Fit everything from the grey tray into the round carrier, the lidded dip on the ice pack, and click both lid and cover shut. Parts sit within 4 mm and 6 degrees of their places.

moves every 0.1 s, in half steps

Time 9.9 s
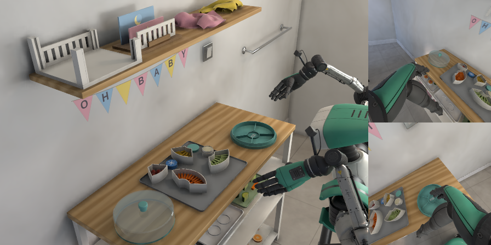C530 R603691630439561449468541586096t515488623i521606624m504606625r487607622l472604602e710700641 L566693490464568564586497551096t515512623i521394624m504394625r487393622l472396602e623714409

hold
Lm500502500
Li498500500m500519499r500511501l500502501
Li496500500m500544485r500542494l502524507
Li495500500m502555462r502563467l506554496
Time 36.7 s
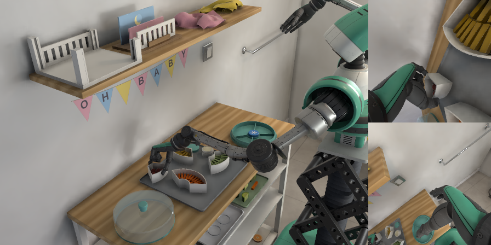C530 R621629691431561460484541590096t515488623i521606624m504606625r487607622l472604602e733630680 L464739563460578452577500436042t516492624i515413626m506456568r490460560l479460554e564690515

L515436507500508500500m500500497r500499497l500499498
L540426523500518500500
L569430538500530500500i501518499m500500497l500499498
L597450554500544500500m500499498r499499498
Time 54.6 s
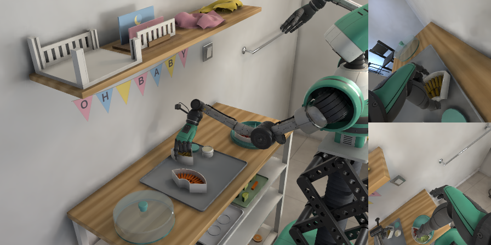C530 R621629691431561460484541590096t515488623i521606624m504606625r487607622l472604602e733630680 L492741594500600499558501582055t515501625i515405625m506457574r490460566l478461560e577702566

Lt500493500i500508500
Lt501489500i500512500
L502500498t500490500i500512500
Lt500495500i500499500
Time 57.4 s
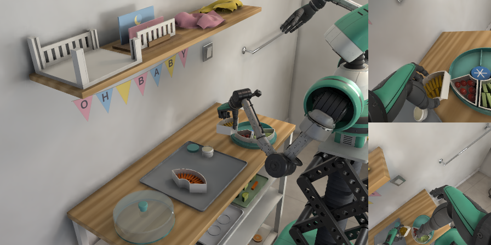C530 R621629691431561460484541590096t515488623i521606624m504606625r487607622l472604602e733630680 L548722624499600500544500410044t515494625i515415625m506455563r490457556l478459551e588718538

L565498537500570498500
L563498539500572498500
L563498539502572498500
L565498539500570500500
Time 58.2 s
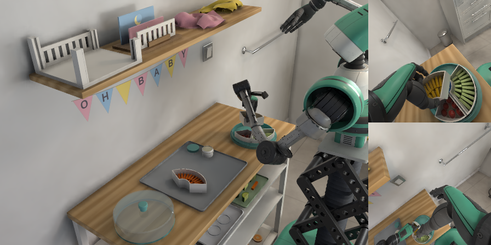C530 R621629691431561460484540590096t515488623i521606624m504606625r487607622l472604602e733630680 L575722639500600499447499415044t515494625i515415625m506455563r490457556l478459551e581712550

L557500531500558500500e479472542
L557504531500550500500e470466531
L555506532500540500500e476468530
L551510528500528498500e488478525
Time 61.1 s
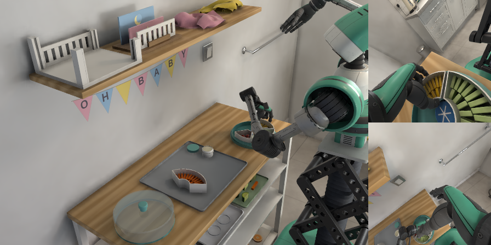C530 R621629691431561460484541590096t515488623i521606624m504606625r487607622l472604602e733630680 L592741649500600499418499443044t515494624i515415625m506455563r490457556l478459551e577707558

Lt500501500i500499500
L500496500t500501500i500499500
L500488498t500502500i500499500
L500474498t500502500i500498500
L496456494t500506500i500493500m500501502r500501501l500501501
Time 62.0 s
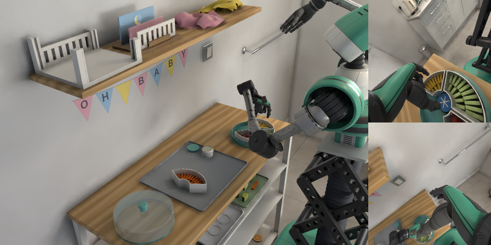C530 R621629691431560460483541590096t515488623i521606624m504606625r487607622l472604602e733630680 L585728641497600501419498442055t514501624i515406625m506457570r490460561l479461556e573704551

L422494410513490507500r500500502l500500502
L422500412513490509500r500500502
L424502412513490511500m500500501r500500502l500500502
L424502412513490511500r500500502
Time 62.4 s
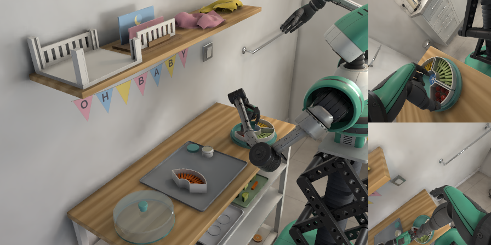C530 R621629691431561460483541590096t515488623i521606624m504606625r487607622l472604602e733630680 L568728623491599510423499436055t514501624i515406625m506456574r490460563l478461558e571704529

L422500412513488511500r500500502l501500502
L423500414511488511500r500500502
L423502414511490511500
L424502412511490511500
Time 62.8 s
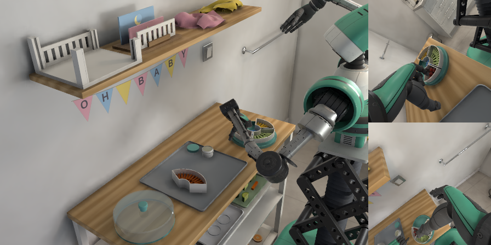C530 R621629691431561460483541590096t515488623i521606624m504606625r487607622l472604602e733630680 L552728605482597518428500430055t514501624i515406625m506457574r490460566l479461559e573699509

L422502412511488513500
L423502414511488513500
L423502414511490513500
L424502412511490513500
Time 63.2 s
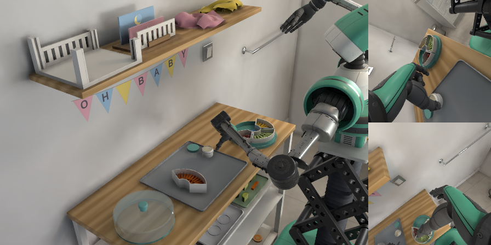C530 R621629691431561460483541590096t515488623i521606624m504606625r487607622l472604602e733630680 L535728587472593525434500425055t514501624i515406625m506457574r490460566l479461560e579692493

L422502412511488513500
L422502412511488513500
L423502414509488513500
L425502416509488513500
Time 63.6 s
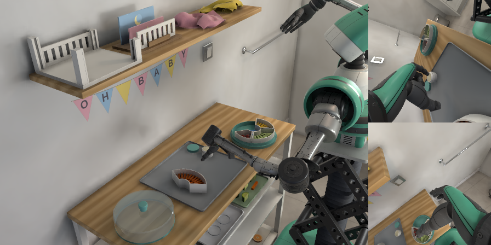C530 R621629691431561460483541590096t515488623i521606624m504606625r487607622l472604602e733630680 L519728569461587530440500420055t514501624i515406625m506457574r490460566l479461560e585689486

L429502420507490513500
L436506429505492510500
L445512440503494508500
L456518454
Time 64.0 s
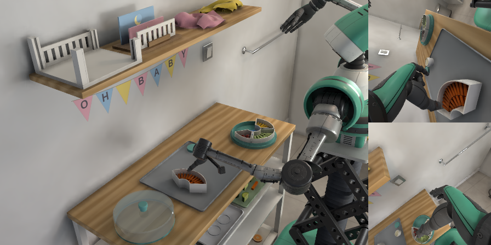C530 R621628691431561460484541590096t515488623i521606624m504606625r487607622l472604602e733630680 L505729554453583531445500417055t514501624i515406625m506457574r490460566l479461560e586691486

L469522466500498502500
L482522481
L494518495
L500510500
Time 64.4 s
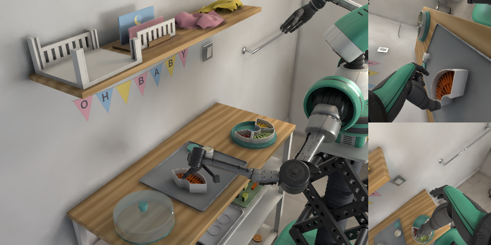C530 R621629691431561460484541590096t515488623i521606624m504606625r487607622l472604602e733630680 L501733549452582531445500416055t514501624i515406625m506457574r490460566l479461560e585692488

hold
L500500500
hold
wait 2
L500506500
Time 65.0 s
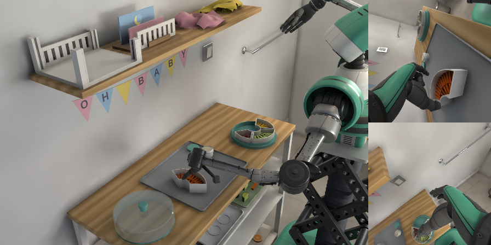C530 R621629691431561460484541590096t515488623i521606624m504606625r487607622l472604602e733630680 L501734549452582531445500416055t514501624i515406625m506457574r490460566l479461560e585692488

L498514500
L498526502498500500500
L498532502
L500528500
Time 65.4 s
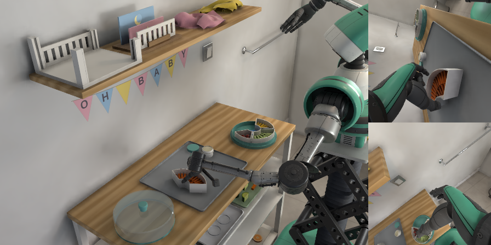C530 R621629691431561460484541590096t515488623i521606624m504606625r487607622l472604602e733630680 L500739550452583530445499416055t514501624i515406625m506457574r490460566l479461560e585694489

L500518498
L500508500
hold
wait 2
L502500500t500495500i500506500
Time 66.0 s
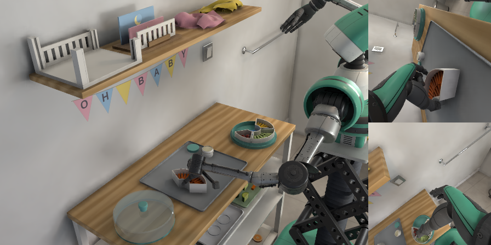C530 R621629691431561460484541590096t515488623i521606624m504606625r487607622l472604602e733630680 L500741549452583530445499416055t514501624i515406625m506457574r490460566l479461560e585695490

Lt500489500i500512500
L502500500t500489500i500512500
Lt500489500i500507500
Lt501497500i501504500
Lt501491500i501511500m500500498r500500498l500500498
Lt501484499i501518499m500500497r500500497
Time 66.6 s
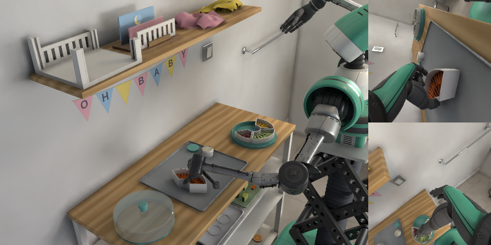C530 R621629691431561460484541590096t515488623i521606624m504606625r487607622l472604602e733630680 L501741549452583530445499416044t515494624i515413625m506457574r490460565l479461559e585695489

L500498500t501483499i501518499m500500497l501500497
L500490500t501481499i502519499m500500497r500500497
L502476500m500500497r500500497l501499497
L504452504500498500500m500500497
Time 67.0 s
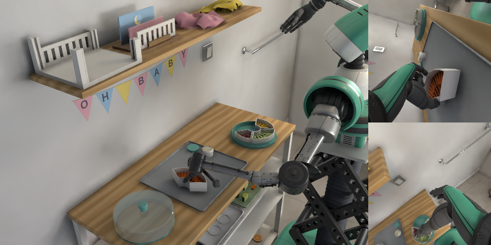C530 R621629691431561460484541590096t515488623i521606624m504606625r487607622l472604602e733630680 L501739549452583530445499416043t515494624i516414626m506456569r490460562l479461556e585694489

L509434511500494500500m500500497r500500497l500500498e502476480
L523424534500486500500i500519498m500500497l500500498e512476475
L541430559500476498500m500500497r500499497l500500498
L555450582500468500500
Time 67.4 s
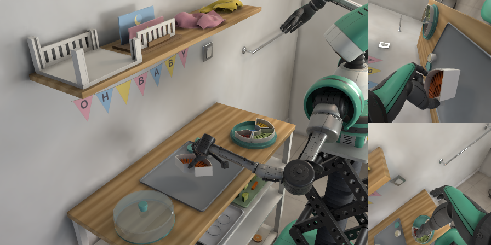C530 R621628691431561460484540590096t515488623i521606624m504606625r487607622l472604602e733630680 L506724558449583523457499410043t515494624i515415625m506456565r490460558l479460553e587690484

L562474595500462500500m500499498l500499498
L567490603502460500500
L567496603502460500500t500481499m500499498r499499499
L567498603502460500500e480520526
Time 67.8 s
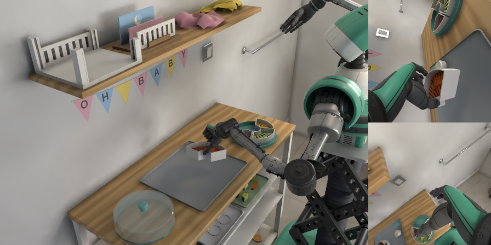C530 R621629691431561460484541590096t515488623i521606624m504606625r487607622l472604602e733630680 L518722576444582510480498402044t516494624i515415625m506455564r490459557l478459551e589689483

L565498603502460500500e478554554
L565498603502460500500r500498499l500499500e481582584
L563496605502460500500e487590609
L563496605502460500500
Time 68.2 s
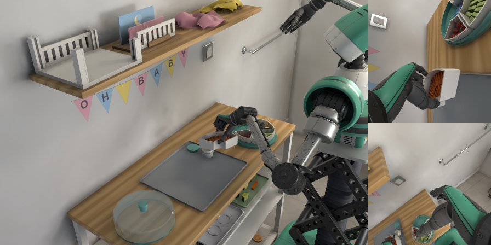C530 R621628691431561460484540590096t515488623i521606624m504606625r487607622l472604602e733630680 L533722599444583492513499401044t516494624i515415625m506455563r490457556l478458551e585704499

L561496603502460502500
L561498601500460502500
L561498601500460502500
L563496603500460500500t499481499
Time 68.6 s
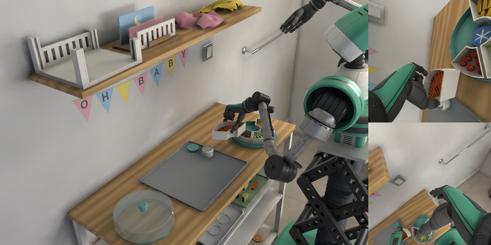C530 R621629691431561460484540590096t515488623i521606624m504606625r487607622l472604602e733630680 L544722617447582479537500407044t515494624i515415625m506455563r490457556l478458551e585716529

L563498603500460500500
L561498601500460500500
L558498595500464502500
L553500586500472502500
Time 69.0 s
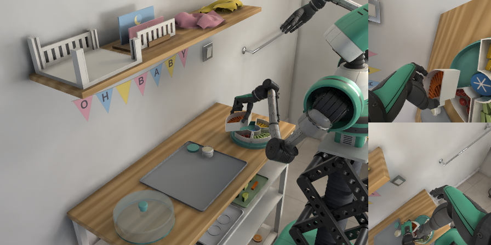C530 R621629691431561460484541590096t515488623i521606624m504606625r487607622l472604602e733630680 L559722640456582463564500423044t515494624i515415625m506455563r490457556l478458551e592716559

L546506574500480500500e521474585
L537512557500486500500e503472558
L528516542500492500500e493474537
L516518525e492484519
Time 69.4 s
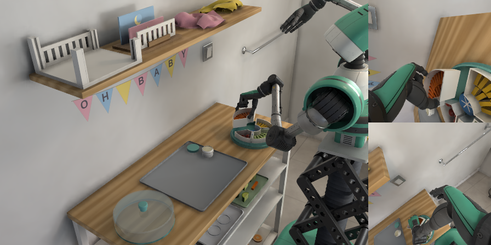C530 R621629691431561460484541590096t515488623i521606624m504606625r487607622l472604602e733630680 L566725650459581459571500429044t515494624i515415625m506455563r490457556l478458551e594711573

L509516513e493492507
L502510504e494498501
hold
hold
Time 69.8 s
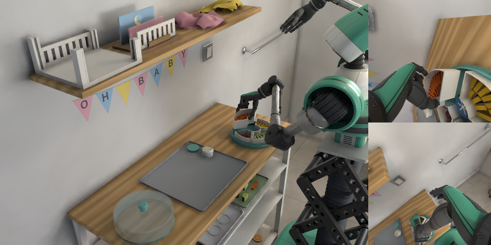C530 R621629691431561460484541590096t515488623i521606624m504606625r487607622l472604602e733630680 L567727652459581459571500429044t515494624i515415625m506455563r490457556l478458551e593710574

hold
hold
L502504500500498500500
L502510498e492496499
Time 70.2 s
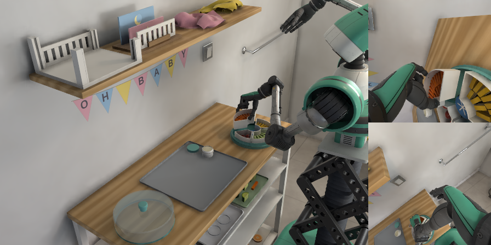C530 R621629691431561460484541590096t515488623i521606624m504606625r487607622l472604602e733630680 L567728652459582459571500430044t515494624i515415625m506455563r490457556l478458551e593710573

L502524498500498500500e483494493
L500534500e479492492
L500540500e483494493
L500534500e491498493
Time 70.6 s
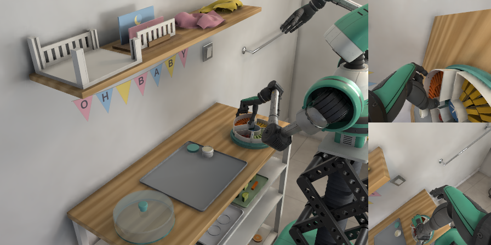C530 R621629691431561460484541590096t515488623i521606624m504606625r487607622l472604602e733630680 L567734652459581459572500430044t515494624i515415625m506455563r490457556l478458551e590708572

L500530500e499504494
L502526500e504506496
L502522498
L500514500
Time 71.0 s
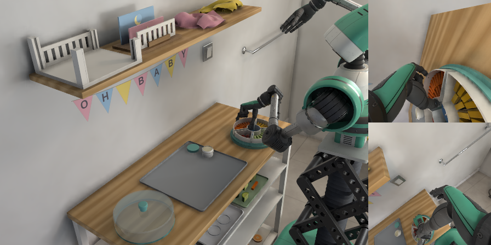C530 R621629691431561460484541590096t515488623i521606624m504606625r487607622l472604602e733630680 L567740652459581459571500430044t514494624i515415625m506455563r490457556l478458551e590709571

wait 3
Lt500491500i501509500
Lt499500500i500500501
Lt500501500i500499500
L500498500t500501500i500499500
L500490498t500502500i500499499
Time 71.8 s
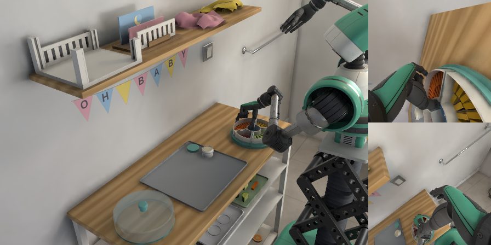C530 R621629691431561460484541590096t515488623i521606624m504606625r487607622l472604602e733630680 L567741652459582459571500430047t514496624i515413626m506455563r490457556l478458551e590709571

L500478498t500503500i500498500
L498460498t500504500i500494500m500501504r500502503l501502502
L490448495500502500500t501502500m500501506r500501503l501502503
L464450477502506498500i500497500m500500507r500502506l501502506
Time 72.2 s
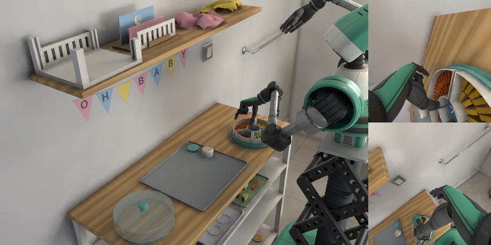C530 R621629691431561460484541590096t515488623i521606624m504606625r487607622l472604602e733630680 L566733651459582459571500430053t514499624i515407625m506456566r490458558l479460553e589708572

L436462459504512496500m500500506r500500504
L417476447504518496500m500500505r500501503l500501503
L409488441505522494500m500501504r500500502l500500502e448498410
L407496440505524494500m500500502r500500502l500500502e452494404
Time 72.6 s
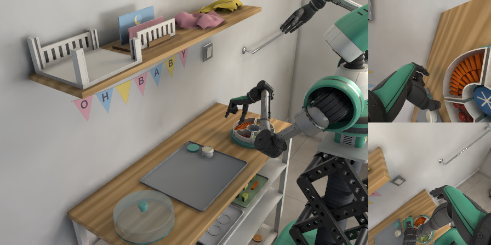C530 R621629691431561460483541590096t515488623i521606624m504606625r487607622l472604602e733630680 L551728642458584466562500422053t515499624i515407625m506456573r490459563l479461558e579708558

L409496441505526494500m500500501r500500502e460488403
L409498441505524494500r500500502
L409498441505524492500
L409500441505524492500r500501501
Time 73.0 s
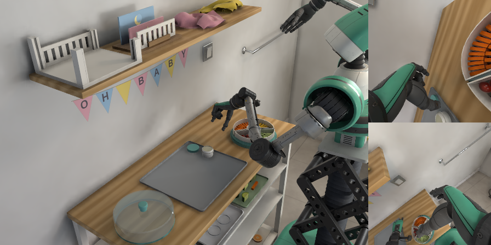C530 R621629691431561460484541590096t515488623i521606624m504606625r487607622l472604602e733630680 L531728630457587477547500412053t515499624i515407625m506456574r490459565l478461559e572705538

L409500443503524492500r500501501
L411502445503522494500
L418504451503522494500
L430512458503518494500
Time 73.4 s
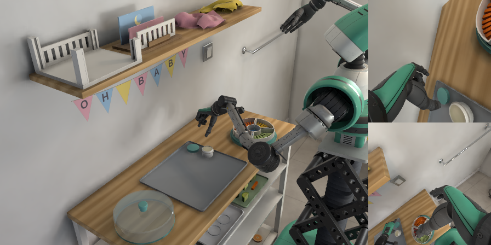C530 R621629691431561460484541590096t515488623i521606624m504606625r487607622l472604602e733630680 L515728620459590485534500406053t515499624i515407625m506456574r490460566l479461559e568700526

L443518465504514496500
L460526475502508498500
L475530484
L487526493
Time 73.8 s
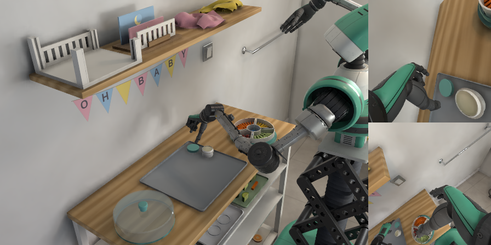C530 R621629691431561460484541590096t515488623i521606624m504606625r487607622l472604602e733630680 L504733614461591490526500403053t515499624i515407625m506456574r490460566l479461559e567698522

L496520498500500500500
hold
hold
hold
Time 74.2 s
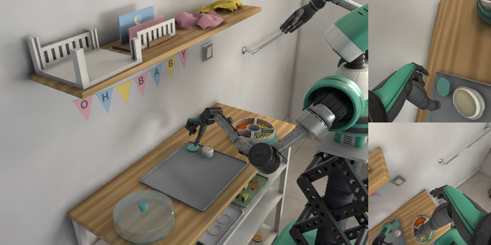C530 R621629691431561460484541590096t515488623i521606624m504606625r487607622l472604602e733630680 L503736613461591490526500403053t515499624i515407625m506456574r490460566l479461559e568698522

L502506500t500499500i500501500
L502514500500500498500t500495501i500505501r500500499
L500530500t500498500i500502500r500499500
L498540500t500498500i500502500r500499500
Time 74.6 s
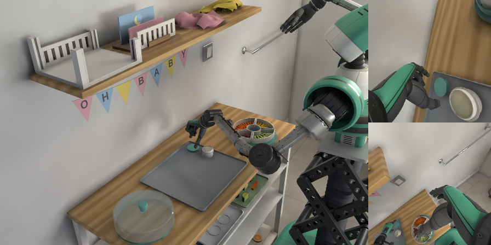C530 R621629691431561460484541590096t515488623i521606624m504606625r487607622l472604602e733630680 L503739613461592490526500403048t515496625i515410626m506456574r490460566l479461559e568699523

L500544498498502500500t501493500i501507500m500500498r500500498l500500499
L500538500t500500499i500501500m500500501r500501500l500500501
L502528500500500500500t500496500i500504500m500500501l501500500
L500518500t500503500i500497500r500500501l501500501
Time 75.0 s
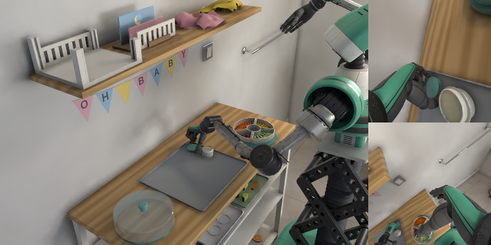C530 R621629691431561460484541590096t515488623i521606624m504606625r487607622l472604602e733630680 L504748613461592489525499403043t515493624i515414626m506456574r490460566l479461559e570701523

Lt500502500
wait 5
Lt500497500
L500500498t500492500i500506500
L500500498500500502500t500488500i500510499
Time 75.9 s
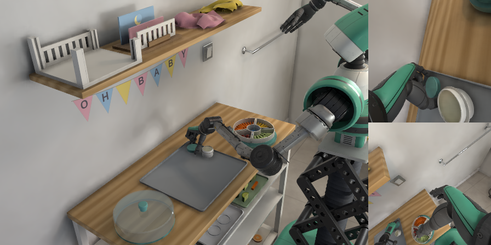C530 R621629691431561460484541590096t515488623i521606624m504606625r487607622l472604602e733630680 L503748613461592489525499403044t515493624i515412626m506456574r490460566l479461560e570701523

Lt500489500
Lt500489500i500510500
Lt501496500i501506500m500500499
Lt502484498i502518498m500500497r500500498l500500498
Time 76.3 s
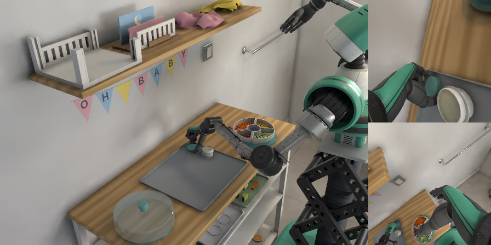C530 R621629691431561460484541590096t515488623i521606624m504606625r487607622l472604602e733630680 L503748613461591489525499403034t514487625i515419626m506456574r490460566l479461560e570701523

Lt503473494i503529494r500500497l500500497
Lt503469493i503530493m500500497
Lt503467492i503533492m500500497r500500497l501500497
Lm500500497r500500497
